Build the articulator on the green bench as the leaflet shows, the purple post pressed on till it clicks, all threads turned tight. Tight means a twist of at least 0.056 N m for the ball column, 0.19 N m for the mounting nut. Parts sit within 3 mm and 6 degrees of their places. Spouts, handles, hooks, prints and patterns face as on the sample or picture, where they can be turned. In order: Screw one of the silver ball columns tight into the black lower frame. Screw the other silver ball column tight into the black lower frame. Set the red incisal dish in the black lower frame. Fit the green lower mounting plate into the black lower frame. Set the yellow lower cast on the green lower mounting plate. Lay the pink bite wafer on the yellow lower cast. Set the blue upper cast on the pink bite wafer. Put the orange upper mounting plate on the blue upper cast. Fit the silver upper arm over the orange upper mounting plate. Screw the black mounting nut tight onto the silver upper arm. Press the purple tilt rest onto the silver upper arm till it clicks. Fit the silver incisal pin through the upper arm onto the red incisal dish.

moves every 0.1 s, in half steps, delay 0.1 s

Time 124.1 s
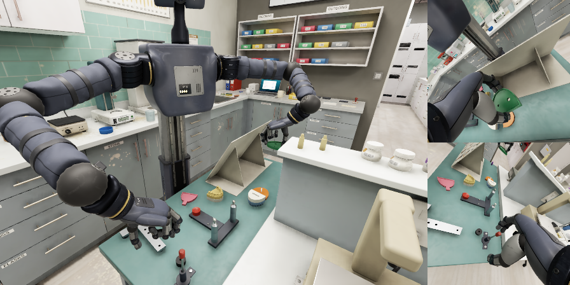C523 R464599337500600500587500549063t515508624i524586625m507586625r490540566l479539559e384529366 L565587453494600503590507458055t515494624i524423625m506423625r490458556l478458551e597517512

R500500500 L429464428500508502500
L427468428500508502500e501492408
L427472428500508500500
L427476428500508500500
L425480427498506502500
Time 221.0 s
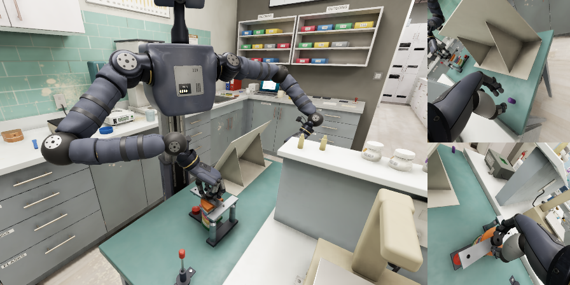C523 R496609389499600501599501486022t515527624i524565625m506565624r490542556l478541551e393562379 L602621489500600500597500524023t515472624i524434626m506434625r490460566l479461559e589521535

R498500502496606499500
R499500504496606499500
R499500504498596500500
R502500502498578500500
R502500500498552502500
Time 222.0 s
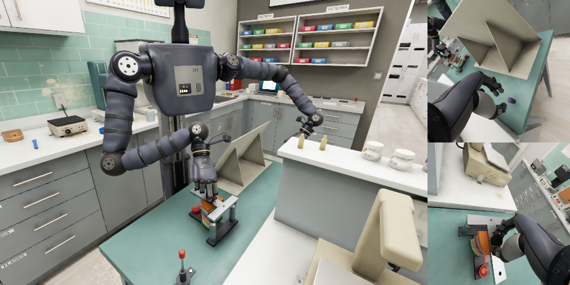C523 R496610389500600500525500403022t515527624i524565625m506564624r490543556l478542551e413586403 L602621489500600500597500524023t515472624i524434626m506434625r490460566l479461559e589521535

Rt501509498i499494498m500497499
Rt500503500i500498500m500499500
Rt500499500i500501500m500501500
Rt500498500i500502500m500502500
Rt500497500i500504500m500504500
Rt500497500i500504500m500504500
hold
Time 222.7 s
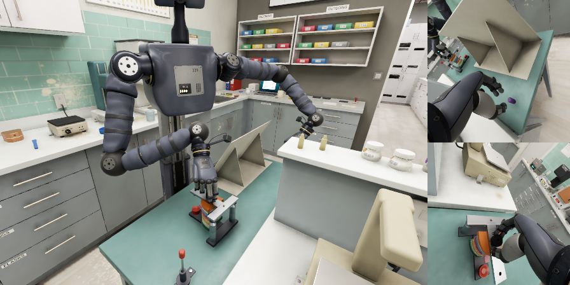C523 R496610389500600500524500403028t515524624i524567626m506567624r490543556l478542551e413586403 L602621489500600500597500524023t515472624i524434626m506434625r490460566l479461559e589521535

Ri500503500
hold
Ri500501500
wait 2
R498500500500496500500i500499500
R498498500500474500500e476484477
R500496502500450500500
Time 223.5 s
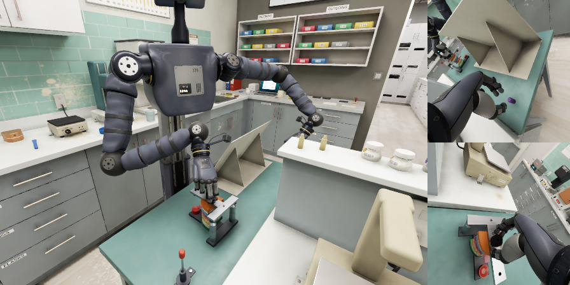C523 R496610389500600500528500404033t515522624i524571626m506570624r490543556l478542551e413586403 L602621489500600500597500524023t515472624i524434626m506434625r490460566l479461559e589521535

R498496500500426500500i500502500m500501500r500499502l500499501
R496498499500408500500i500502500r501497503l501498505e424438431
R498498500500402498500m500502501r500498506l500499504
R500498498502400498500r500499504l500499503
R501496496502400498500l501499504
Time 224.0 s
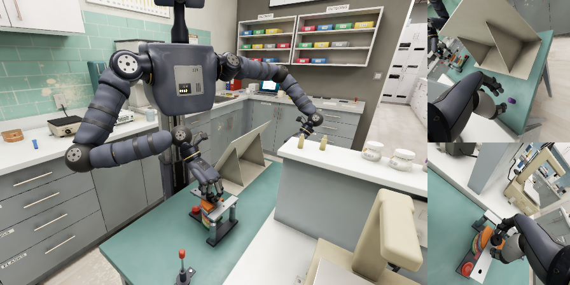C523 R496609389499600499587500450034t515522624i524572626m506571625r490540560l478540555e397573388 L602621489500600500597500524023t515472624i524434626m506434625r490460566l479461559e589521535

R503496495502400498500r500500502l501499504
R505498497502402498500r500500502
R504498499500406498500r500500502
R502498500500406498500r500500502l500500501
R501500504502406500500t500502500i500497500m500497500r500500503
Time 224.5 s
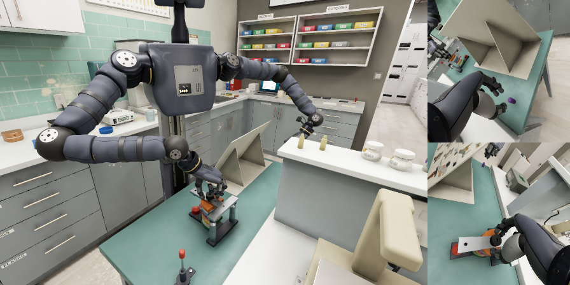C523 R496609389500600499593500537035t515522624i524572626m506572625r490540564l479539559e395555372 L602621489500600500597500524023t515472624i524434626m506434625r490460566l479461559e589521535

R501500504502416500500t500505500i500494500m500495500
R500502502502432500500m500495500r500500501
R498502500500458500500t500504500i500494500m500495500
R498504500t500501500m500496500
R498502500500516500500t500504499i499498499m500498499
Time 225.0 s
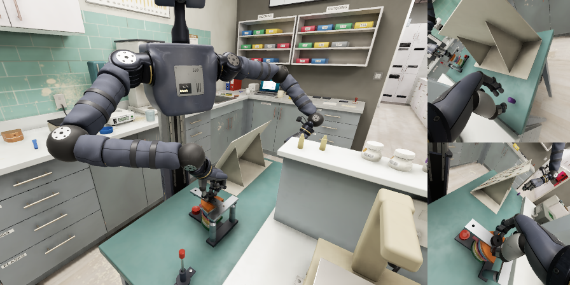C523 R496609389500600500556500583024t515526624i524565626m506566626r490540566l478539559e407552367 L603621489500600500597500524023t515472624i524434626m506434625r490460566l479461559e589521535

R498500500500544500500t501510497i499496498m500496498r500500497l501501498
R498500500500570500500t502515496i499495498m500495497
R500498502500588500500t501513497m500494498r500500497l501501497e443520529
R502496500500596500500t501513497i499494499m499493498r500500497e449536540
R502496498500598498500r500500497l500500498
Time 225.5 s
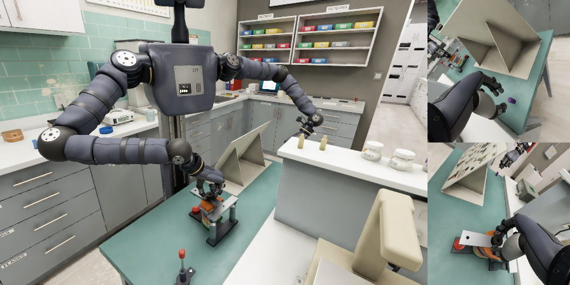C523 R496609389499600500591501541022t515529624i524565625m507566625r490540563l479540557e398554370 L602621489500600501597500524023t515472624i524434626m506434625r490460566l479461559e589521535

R501496496500598498500r500500497l500500498
R501498496500598500500i499493498r500500497l500500498
R501500496498600500500
R498500500498600500500m500493497r500501497l500501498
R498500502498600500500
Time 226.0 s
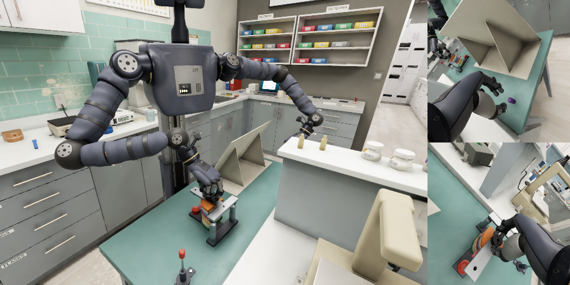C523 R496609389500600500588500452022t515528624i524564625m506565625r490540559l479540554e394569384 L602621489500600500597500524023t515472624i524434626m506434625r490460566l479461559e589521535

R498502502500600502500
R500502502500590502500i499494498r499501499l500501498
R502502502500572502500t500511497m500494498l500501499
R502502500500544502500t500505499i500498499m500497499r500501500
R500502498500518502500t500499500i500501500m500501500r501499501l500499501
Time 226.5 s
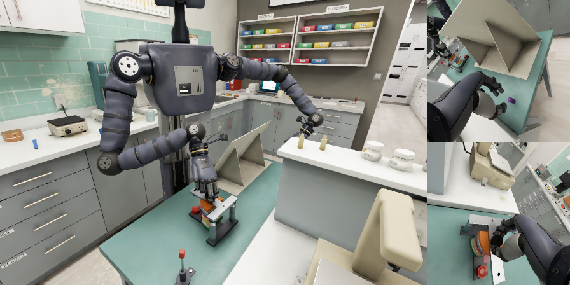C523 R496609389501600500528500404022t515528624i524564625m506565625r490542556l478542551e411586403 L603621489500600500597500524023t515472624i524434626m506434625r490460566l479461559e589521535

Rt501499500i500502500m500502500
Rt501498500i500503500m500503500
Rt500497500i500504500m500504500
Rt500496500i500505500m500504500r500499502l501500502
Rm500503500r499499504l500500503
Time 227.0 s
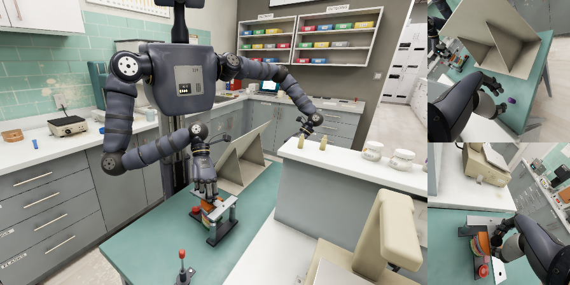C523 R496609389500600500525500403030t515524624i524569625m506570625r491541557l478541552e413587405 L602621489500600500597500524023t515472624i524434626m506434625r490460566l479461559e589521535

Rl500499503
Rr499501505l501498503
Rr500501504l501498503
Rr500501503l501500504
Rr500500502l500500502
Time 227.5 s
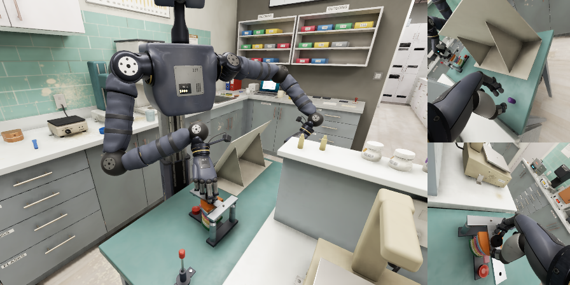C523 R496609389500600500525500403035t515522624i524571625m506572625r490540564l479539557e413587404 L602621489500600500597500524023t515472624i524434626m506434625r490460566l479461559e589521535

R500500502500482500500l500500501
R500500502500458500500e462478466
R498498500500432500500
R496496499500412500500
R496496497500402500500
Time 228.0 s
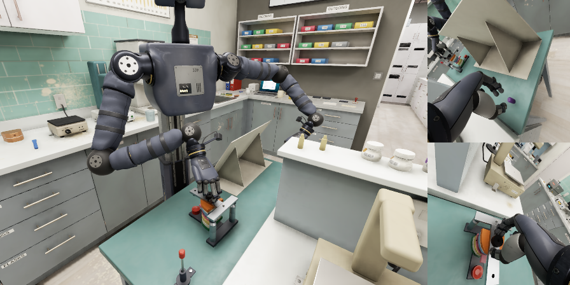C523 R496609389499600500559500419035t515522624i524571625m506572625r490540566l479539559e406582398 L603621489500600500597500524023t515472624i524434626m506434625r490460566l479461559e589521535

R499496496500400498500e440420424
R503498496500400498500
R503498495502402498500
R503496496502402498500
R504496499502404498500
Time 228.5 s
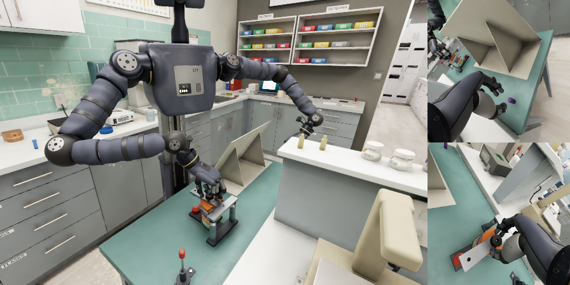C523 R496609389499600499600501498035t515522624i524571625m506572625r490540566l479539559e393563379 L602621489500600500597500524023t515472624i524434626m506434625r490460566l479461559e589521535

R504498501500404498500
R502500502500402498500t500501500m500499500
R501500504502410500500t500505500i500496500m500495500
R500500502502426500500
R498502500502452500500t500504500i500496500m500495500
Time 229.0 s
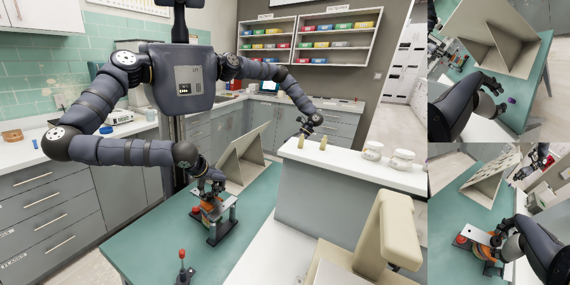C523 R496609389500600500567500574030t515525624i524569625m506569625r490540566l479539559e403553368 L602621489500600500597500524023t515472624i524434626m506434625r490460566l479461559e589521535

R498504500500480500500t500499500i500496500m500495500
R498502502500510500500i500496500
R498500502500538500500t500501500i500501500m500499500
R498498500500564500500t500508499i499499500m500498499r500500499
R500498500500584500500t501513497i499497499m500495498r500500497l501500498
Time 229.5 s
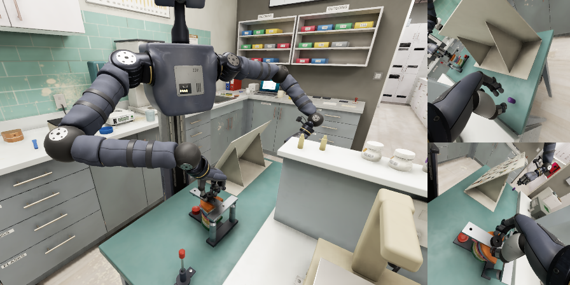C523 R496609389500600500570500571025t515525624i524566625m506565626r490540566l479539559e404553368 L603621489500600500597500524023t515472624i524434626m506434625r490460566l479461559e589521535

R502496500500592500500t501514496i499494498m500493496e449532538
R502496498500594500500m500493497r500500497l501501497
R500498498498596500500t501513497i499493498m500491497r500500497e473554554
R501496496498598500500l501500498
R498498498498600500500r500500497l500500498
